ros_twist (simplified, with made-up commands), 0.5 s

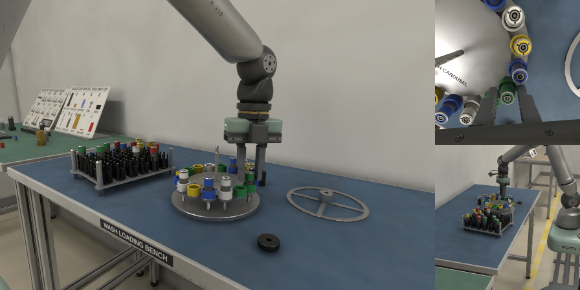R 491 -103 82, 0 0 -100, 69 -72 0, 27. Camera 63 -293 243, 82 53 -21, 55 -84 3

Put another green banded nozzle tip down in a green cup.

twist: {linear: {x: -0.006, y: 0.033, z: 0.130}, angular: {x: 0.00, y: 0.00, z: 0.00}}
gripper: {position: 0.027}
